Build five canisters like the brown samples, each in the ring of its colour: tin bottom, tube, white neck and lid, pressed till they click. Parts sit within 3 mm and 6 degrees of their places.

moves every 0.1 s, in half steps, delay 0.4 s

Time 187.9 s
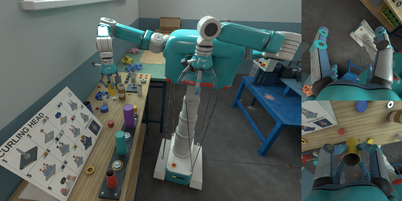C535 R446605429500600499590500544032t500477622i523500622m500523622r477500622e433545500 L549578389500600501403500523126t500573623i573500623m500427623r427500623e621539391

Ri475498487r524498488 B551513526
R499496506i475498487r524498488 B544514519
R499496508i475498487r524498488 L499496504 B535515510
R497496508i475498487r524498488 B526516501
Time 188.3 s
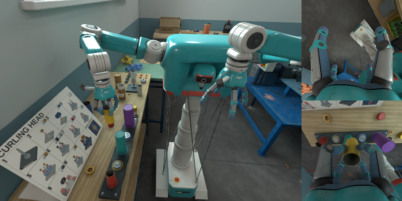C535 R455605374500600500579500561032t500477622i523500622m500523622r477500622e428545441 L564578356500600501400500503126t500573623i573500623m500427623r427500623e634539373

Ri475498487r524498488 B516517491
Ri475498487r524498488 B509517481
Ri475498487r524498488 B512517475
Ri475498487r524498488 B523516469
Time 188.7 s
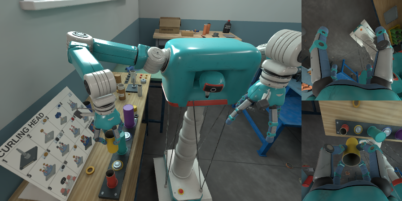C535 R465605343500600500571500570032t500477622i523500622m500523622r477500622e430545404 L575578337500600501400500491126t500573623i573500623m500427623r427500623e643539362

R503500492i475498487r524498488 L503502490 B536514448
Ri475498487r524498488 B548512427
R496502499i475498487r524498488 L494500497 B556510413
R497498506500502500500i475498487r524498488 B561507406
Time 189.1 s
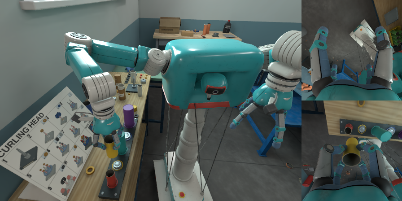C535 R466605337500600499571501571032t500477622i523500622m500523622r477500622e431544399 L576577333500600500400500490126t500573623i573500623m500427623r427500623e643539357

Ri475498487r524498488 B564503406
Ri475498487r524498488 L497500496 B564500406
Ri475498487r524498488 B559498411
Ri475498487r524498488 B551496429
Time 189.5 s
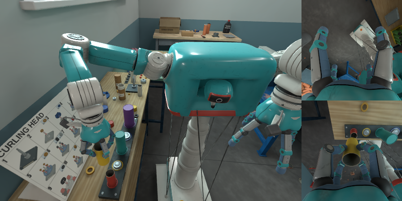C535 R457605331500600500578500562032t500477622i523500622m500523622r477500622e430544397 L567578313500600501400500502126t500573623i573500623m500427623r427500623e636539331

Ri475498487r524498488 B541494455
R502496500i475498487r524498488 L504496502 B529492477
Ri475498487r524498488 B514491497
R504496502500498500500i475498487r524498488 L505496505 B503490506
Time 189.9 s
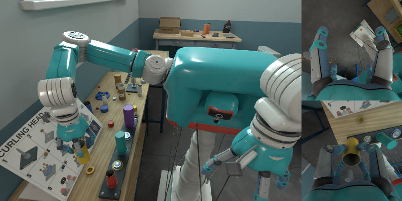C535 R440605334500600500591500542032t500477622i523500622m500523622r477500622e428544405 L542578291500600501403500524126t500573623i573500623m500427623r427500623e614539293

Ri475498487r524498488 B496490493
R501494506i475498487r524498488 B492491472
R498498504i475498487r524498488 L498496502 B489491453
R498498504i475498487r524498488 B486491437
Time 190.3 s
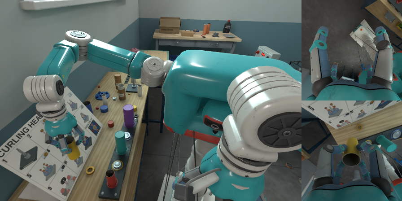C535 R432606336500600500595500531032t500477622i523500622m500523622r477500622e428544408 L529578283501600501406500535126t500573623i573500623m500427623r427500623e601539277

Ri475498487r524498488 L499496504 B484491425
R501496506i475498487r524498488 B482490412
Ri475498487r524498488 L498498504 B481489403
R500498502500502500500i475498487r524498488 B481487398
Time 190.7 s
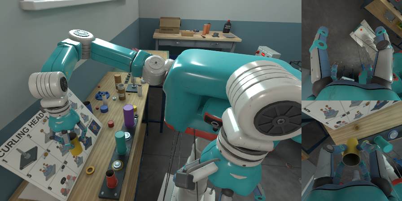C535 R432605343500600500595500530032t500477622i523500622m500523622r477500622e431545415 L528578287500600501407500538126t500573623i573500623m500427623r427500623e599539279

Ri475498487r524498488 B481486394
Ri475498487r524498488 B481485393
Ri475498487r524498488 L502498500500502500500 B482483396
Ri475498487m500475487r524498488 B483481401
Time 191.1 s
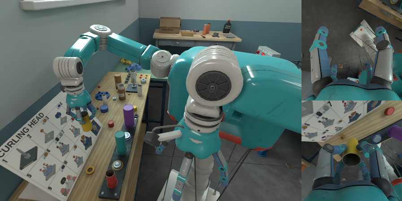C535 R433605374500600500599500514032t500477622i523500622m500523622r477500622e443544444 L519578303500600501415500552126t500573623i573500623m500427623r427500623e587539283

Ri475498487r524498488 L500498498500500500500 B485480406
R500498500i475498487r524498488 B487478413
Ri475498487r524498488 B488477424
Ri475498487r524498488 B491475435
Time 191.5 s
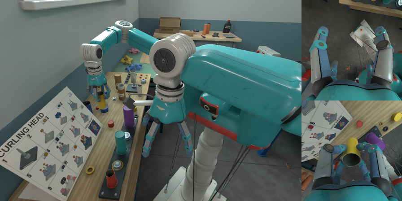C535 R441605412500600500600500491032t500477622i523500622m500523622r477500622e466544478 L508578324501600501429500570126t500573623i573500623m500427623r427500623e570539289

R500498498i475498487r524497488 B494474448
R498498500i475497487r524497488 B498472470
R497498494500498500500i475497487r524497488 L499500496
Ri475497487r524497488
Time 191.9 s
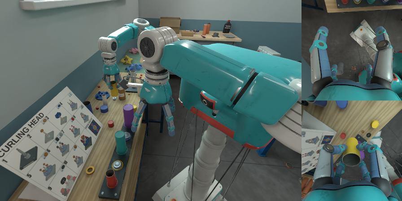C535 R450605436500600500597500475032t500477622i523500622m500523622r477500622e488544500 L503578339501600500440500580126t500573623i573500623m500427623r427500623e558539295

Ri475497487r524497488
Ri475497487r524497488
Ri475497487r524497488
Ri475497487r524497488 L504496501
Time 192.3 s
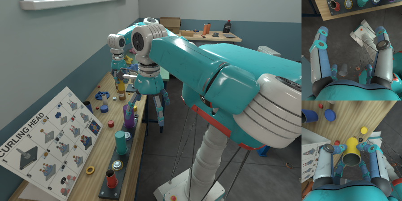C535 R457605452500600500593500464032t500477622i523500622m500523622r477500622e500544509 L498578349501600500451500587126t500573623i573500623m500427623r427500623e549539299

Ri475497487r524497488 L502496500
R500498500i475497487r524497488
Ri475497487r524497488
Ri475497487r524497488 B500500500
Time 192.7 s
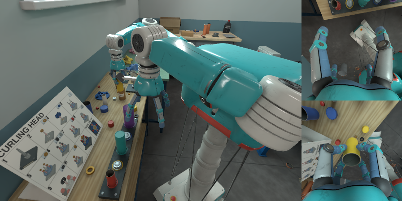C535 R456605450500600500594500466032t500477622i523500622m500523622r477500622e498544508 L499578348501600500449500586126t500573623i573500623m500427623r427500623e550539298

R503496488500496500500i475497487r524497488
R506496470500490500500i475497487r524497487
R510496453500484500500i475497487r524497487
R510496437500480500500i475497487r524497488 L502496502
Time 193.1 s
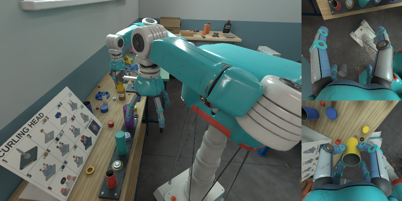C535 R456605450500600500594500466032t500477622i523500622m500523622r477500622e498545508 L499578348501600500449500586126t500573623i573500623m500427623r427500623e550539298

R511498417500476500500i475497487r524497488
R511498401500470500500i475497487r524497488
R511496395500466502500i475497487r524497488
R514496393500466502500i475497487r524497488
